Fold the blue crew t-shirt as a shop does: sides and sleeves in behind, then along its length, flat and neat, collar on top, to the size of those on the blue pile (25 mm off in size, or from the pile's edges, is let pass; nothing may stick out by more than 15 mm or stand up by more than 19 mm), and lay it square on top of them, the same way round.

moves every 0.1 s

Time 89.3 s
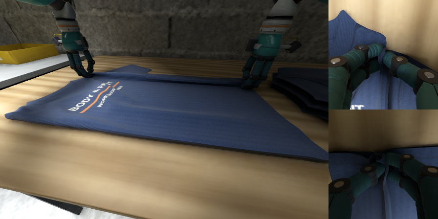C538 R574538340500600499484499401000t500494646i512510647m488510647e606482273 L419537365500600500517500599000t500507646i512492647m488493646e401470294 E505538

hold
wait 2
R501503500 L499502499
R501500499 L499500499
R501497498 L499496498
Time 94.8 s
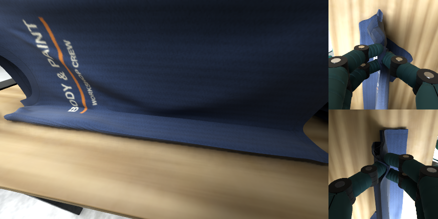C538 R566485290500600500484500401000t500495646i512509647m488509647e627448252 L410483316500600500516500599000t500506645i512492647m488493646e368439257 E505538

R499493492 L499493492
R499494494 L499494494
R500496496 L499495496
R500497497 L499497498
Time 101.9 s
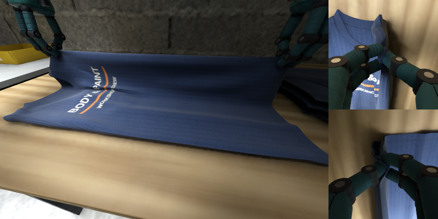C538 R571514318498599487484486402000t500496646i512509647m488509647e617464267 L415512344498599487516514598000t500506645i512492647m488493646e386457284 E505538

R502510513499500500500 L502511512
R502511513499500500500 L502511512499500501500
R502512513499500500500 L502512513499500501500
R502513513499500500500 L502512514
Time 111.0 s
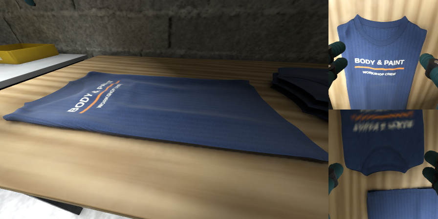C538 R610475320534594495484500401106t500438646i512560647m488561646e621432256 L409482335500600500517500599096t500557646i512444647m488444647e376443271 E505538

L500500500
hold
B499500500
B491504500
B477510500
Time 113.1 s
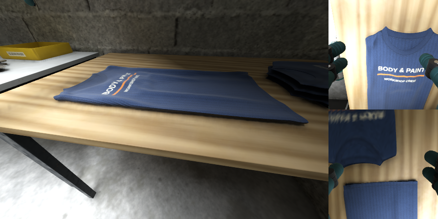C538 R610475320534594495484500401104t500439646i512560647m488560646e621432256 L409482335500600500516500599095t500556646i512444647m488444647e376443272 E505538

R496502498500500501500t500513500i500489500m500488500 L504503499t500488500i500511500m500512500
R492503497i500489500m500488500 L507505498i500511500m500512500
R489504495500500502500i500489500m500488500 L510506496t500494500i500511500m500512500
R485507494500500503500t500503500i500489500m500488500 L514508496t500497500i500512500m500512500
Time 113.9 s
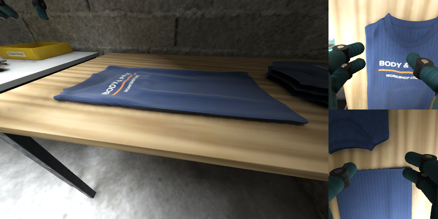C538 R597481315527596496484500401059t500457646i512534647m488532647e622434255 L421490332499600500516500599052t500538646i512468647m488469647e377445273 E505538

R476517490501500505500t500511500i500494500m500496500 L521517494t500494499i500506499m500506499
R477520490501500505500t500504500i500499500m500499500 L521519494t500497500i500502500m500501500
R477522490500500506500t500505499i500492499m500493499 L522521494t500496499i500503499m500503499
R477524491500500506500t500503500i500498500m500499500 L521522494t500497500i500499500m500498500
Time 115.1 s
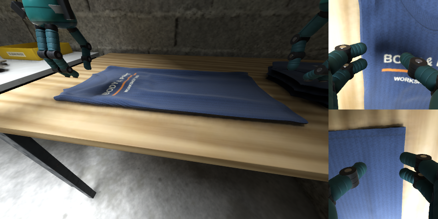C538 R572514306504600500484500401042t500470645i512529647m488529646e624445256 L441519326499600500516500599042t500531645i512471646m488471646e382458281 E505538

R491528497501500504500 L503521499
R493527499500500503500 L501521499
R494527499 L500520500
R496525500 L500518500499500500500
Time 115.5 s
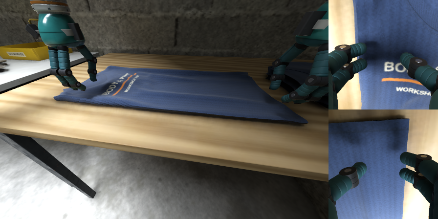C538 R568528305500600500484500401043t500469645i512529647m488529646e624451258 L442529326500600500516500599042t500531645i512471646m488471646e383463281 E505538

R497524499e497508506 L500516500e502504502
R497520500 L500514500
R498515500500500500500 L500511500
R499511500 L500507500
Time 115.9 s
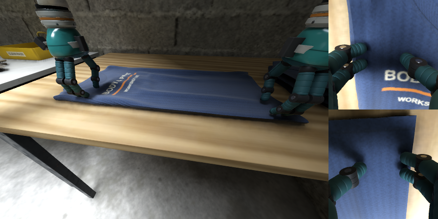C538 R567535305500600499484499401043t500469645i512529647m488529646e623454260 L442534326500600499516501599042t500531645i512471646m488471646e384465282 E505538

R500508500 L500505500
hold
hold
hold
R500501500 L499501500
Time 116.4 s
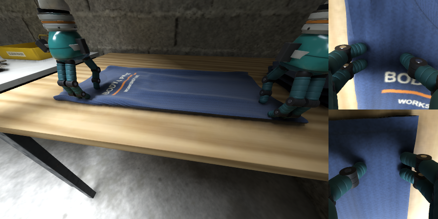C538 R567537305500600500484499401043t500469645i512529647m488529646e622455261 L442535326500600499516501599042t500531645i512471646m488471646e384465282 E505538

R500503500 L499503500
R500504500 L500504500
R500503500 L500504500
R500502500 L500502500
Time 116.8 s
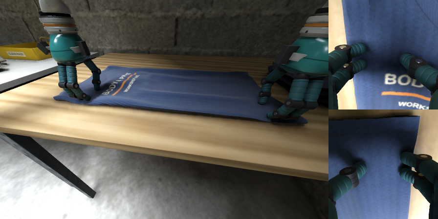C538 R567538305500600499484499401043t500469645i512530647m488529646e622456261 L442536326500600499516501599042t500531645i512471646m488471646e384466282 E505538

hold
Lm500499500
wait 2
R500501499m500500501 L500501499
R500501498 L500501498m500499501
R499502496 L499501496
R499502494 L499501494i500499501
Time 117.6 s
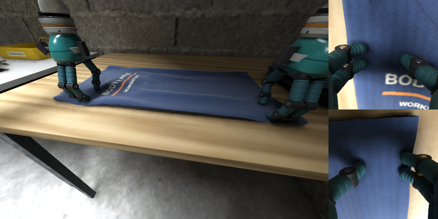C538 R567538305500600500484500401043t500469645i512529646m488529647e622456261 L442537325500600499516501599042t500531645i512471646m488471646e383466282 E505538

R499501492499500500500 L499501493
R499501491m500502500 L498501492m500498501
R499501491t500501500 L498501491
R499501490 L499501490i500498500m500497500
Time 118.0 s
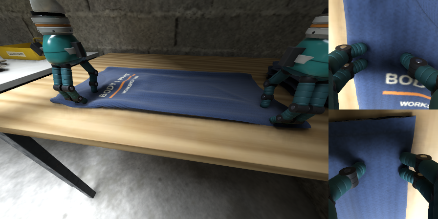C538 R566538301500600499484499401043t500469645i512529646m488529647e623456260 L441536322499600499516501599042t500531645i512471647m488472647e382465280 E505538

R499501489 L499501490
R499501490i500501500m500501500 L498502489t500499501
R498501490 L498502490
R499501491t500502500 L499501491
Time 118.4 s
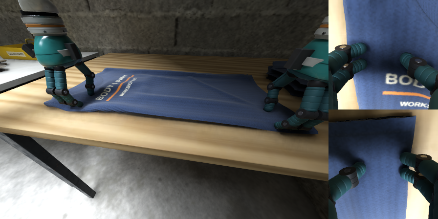C538 R566538298500600499484499401044t500469645i512529646m488530647e624455258 L440537318499600500516501599043t500531646i512471646m488471646e380465278 E505538

R499501492 L499501492
R499501493 L499502493
R499501494 L499502495t500500499
R500502496 L499502496
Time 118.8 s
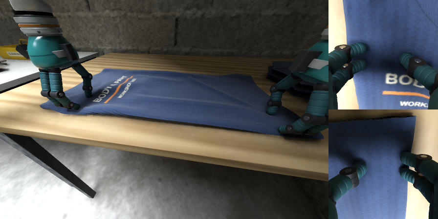C538 R565538295500600499484499401043t500470645i512529646m488530647e625455257 L440537315499600500516500599043t500530646i512471646m488471646e378464277 E505538

Li500498500
Lm500497501
Li500498501
Ri500501501m500499500
R500501499t500505500i500497500m500496500 L500501499t500496500i500503501m500503501
R500499499t500506499m500496499 L500499499t500495499i500503499m500503499
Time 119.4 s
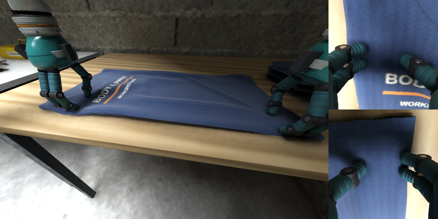C538 R565538294500600499484499401040t500471646i512528647m488528647e625455257 L440537315499600499516501599041t500529645i512472647m488472647e378464277 E505538

R500497499500500500500t500515496i500489497m500489497 L500496499t500486496i500511497m500511497
R500492499t500523492i500482495m500482495 L500492500t500477492i500518495m500518495
R500487500t500518494m500485496 L500487501t500481494
R500485500501500500500t500491503i500505502m500505502 L500484501501500500500t500508503i500495502m500495502
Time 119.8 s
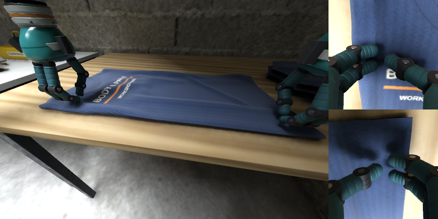C538 R565534294500600500484500401004t500492639i512513642m488513643e625454256 L440532315499600500516500599004t500509639i512487643m488487643e378462277 E505538

R501484501 L500484502t500516506
R501485504 L499485505
R501491505 L499491505
L500497503
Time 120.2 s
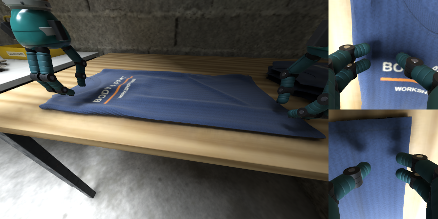C538 R566529295500600500484500401032t500475645i512524646m488524646e626451255 L439527316499600500516500599033t500526645i512475646m488475646e378460276 E505538

hold
R500500500
L500500500
R500499502 L500499502
R501498504 L499498504
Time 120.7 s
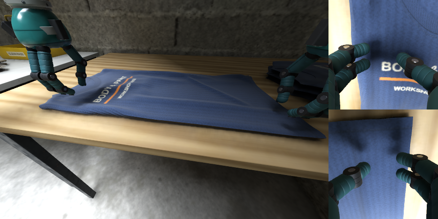C538 R566528296500600500484500401033t500474645i512525646m488525646e626451255 L439527317499600500516500599034t500526645i512475646m488475646e378460277 E505538

R503495508 L498495509
R504492513 L497492514
R505490518 L497490519
R506488522 L496488523
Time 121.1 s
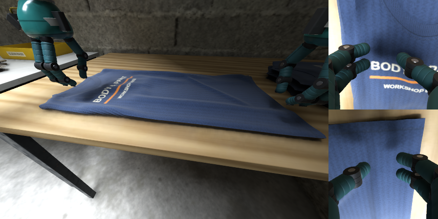C538 R568525302500600500484500401033t500474645i512525646m488525646e625450256 L438523324499600500516500599034t500526645i512475646m488475646e379459278 E505538

R508488526 L495488527
R509489529 L495489531
R509492532 L496493533
R509496534 L496496535
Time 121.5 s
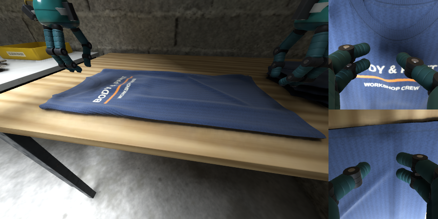C538 R571521313499600500484500401033t500474645i512525646m488525646e622450260 L437519335500600500516500599034t500526645i512475646m488475646e384459283 E505538

R510499535 L495499537
R510500536e486502517 L496500539
R510501537 L496500539
R510501537 L496500538
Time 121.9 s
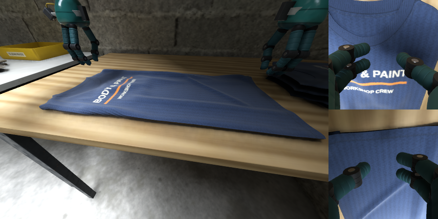C538 R576520329499600500484500401033t500474645i512525646m488525646e617452267 L435519352500600499516501599034t500526645i512475646m488475646e394461291 E505538

R509502535 L497502537
R509501534 L498501536
R509501532 L498501534
R508501529 L498500531502500501500
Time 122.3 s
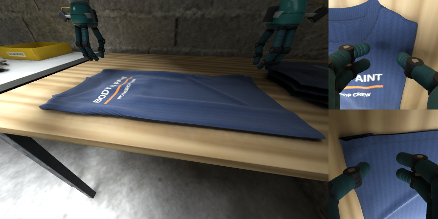C538 R580521345499600500484499401033t500474645i512525646m488525646e609455275 L434520369501600499516501599034t500526645i512475646m488475646e408462298 E505538

R506501525 L499500527
R505501521 L499501523
R504501515 L499501517
R503501510 L499500510
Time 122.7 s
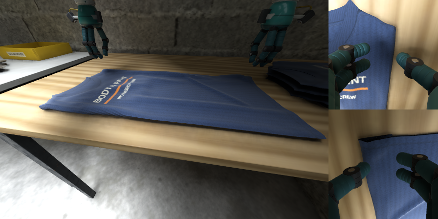C538 R583522353499600500484499401033t500474645i512525646m488525646e601457281 L434520378501600500516500599034t500526645i512475646m488475646e425461303 E505538

R501500506 L499499505
R500500502
hold
hold
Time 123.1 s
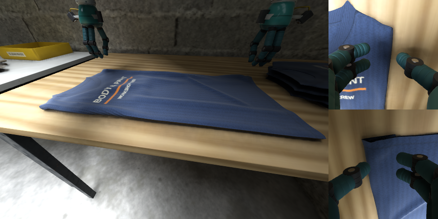C538 R583522354500600500484500401033t500474645i512525646m488525646e600458282 L434520378500600500517500599034t500526645i512475646m488475646e429461304 E505538

R500502498 L499502500
R499504496501500499500 L498504499501500500500
R498506494502500499500 L496507498502500500500
R498508491503500500500e513498492 L494510496503500499500
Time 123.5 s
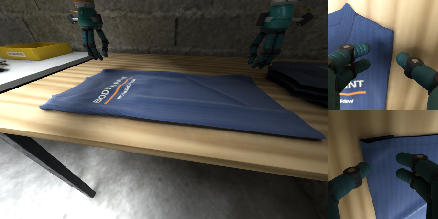C538 R582523352501600502484502401033t500474645i512525646m488525646e602458280 L432522378500600502516498599034t500526645i512475646m488475646e424462303 E505538

R498511488503500500500 L494512495503500499500
R497513486503500500500 L494513495504500499500
R497514485504500500500 L494513494504500499500
R497514485505500499500 L492514493504500499500
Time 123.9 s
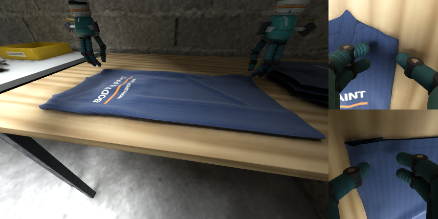C538 R581529346501600508484508402033t500474645i512525646m488525646e609458275 L429527376501600508516492598034t500526645i512475646m488475646e412465299 E505538

R497514485504500499500 L492514494504500499500
R497513487503500500500 L493514495504500499500
R498512488503500500500 L494512496503500499500
R499510490503500500500 L494510496503500499500
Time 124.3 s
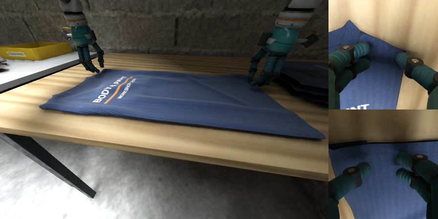C538 R580534341502599514484514402033t500474645i512525646m488525646e614459270 L426533374502599514516486598034t500526645i512475646m488475646e404468296 E505538

R499507492502500500500 L496507497
R499504495 L497505498501500499500
R499502498501500500500 L499503499
hold
